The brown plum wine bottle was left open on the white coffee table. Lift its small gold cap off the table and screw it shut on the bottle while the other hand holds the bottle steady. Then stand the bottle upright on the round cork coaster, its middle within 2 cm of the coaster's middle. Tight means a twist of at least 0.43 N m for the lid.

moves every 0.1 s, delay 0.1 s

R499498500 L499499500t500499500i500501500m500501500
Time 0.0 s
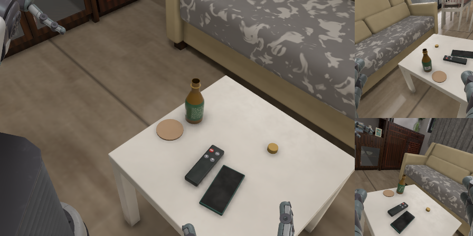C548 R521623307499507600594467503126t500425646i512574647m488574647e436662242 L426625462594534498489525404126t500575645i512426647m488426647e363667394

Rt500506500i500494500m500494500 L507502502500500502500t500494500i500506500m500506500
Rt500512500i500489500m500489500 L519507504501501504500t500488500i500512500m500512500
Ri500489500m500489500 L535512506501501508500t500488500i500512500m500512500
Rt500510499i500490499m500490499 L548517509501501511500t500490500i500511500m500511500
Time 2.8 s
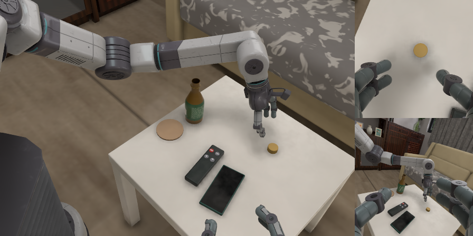C548 R521623307499507600594467503061t500460645i512538646m488538646e436662241 L567697419530595490456505410061t500540646i512462646m488462646e454651441

L507514494499501503500
L502504497
hold
hold
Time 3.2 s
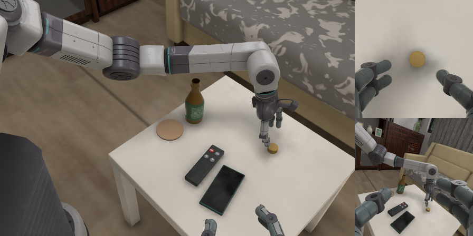C548 R521623307499507600594467503061t500460645i512538646m488538646e436663241 L571702416526596489455503411061t500540646i512462646m488462646e461647437

L499499500
hold
L499498500
R498497500 L499497500
hold
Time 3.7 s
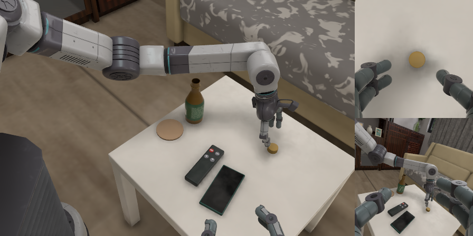C548 R521623307499507600594467503061t500460645i512538646m488538646e436663241 L571702416527596489455503411061t500540646i512462646m488462646e461647437

hold
hold
L501506497t500497500i500503500m500503500
L503515495t500495500i500505500m500505500e507495495
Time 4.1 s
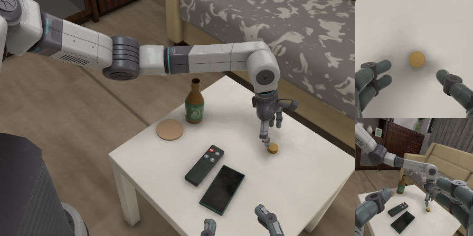C548 R521622307499507600594467503061t500460645i512538646m488538646e436663241 L571702416527596489455503411061t500540646i512462646m488462646e461647437

L504519494e509494494
L504518495t500495500i500505500m500505500e508496491
L503516495500501499500t500495500i500505500m500505500e507499488
L502514496t500495500i500505500m500505500
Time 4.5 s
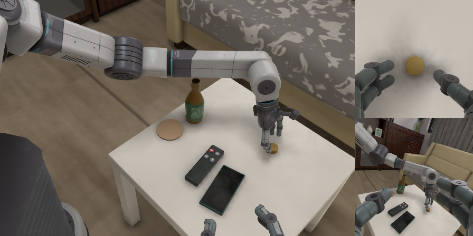C548 R521622307499507600594467503061t500460645i512538646m488538646e436663241 L572710414526596489455503411051t500535646i512466646m488466646e463646435

L502511497t500495500i500505500m500505500
L501507498t500495500i500505500m500505500
L500502499t500495500i500505500m500505500
Lt500495500i500505500m500504500
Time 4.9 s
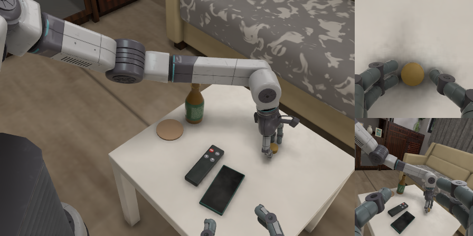C548 R521622307499507600594467503061t500460645i512538646m488538646e436662241 L574715413527596489454503411040t500529646i512472646m488472646e464646433

Lt500495500i500505500m500505500
Lt500495500i500505500
Lt500495500i500505500
Lt500495500i500505500m500505500
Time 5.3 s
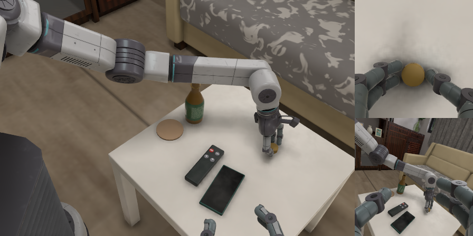C548 R521622307499507600594467503061t500460645i512538646m488538646e436662241 L574715413528596490454504411030t500523646i512478646m488473646e464646433

Lt500499500i500499500
Li500499500
Lt500501499m500505500
hold
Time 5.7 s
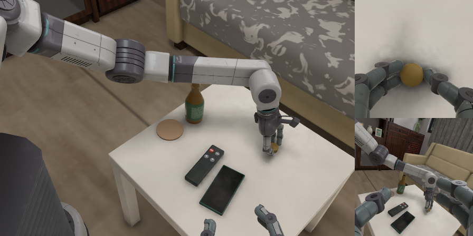C548 R521622307499507600594467503061t500460645i512538646m488538646e436662241 L574715413528596490454504411028t500521646i512478647m488475646e464646432

Li500501500
Lm500505500
Lm500505500
hold
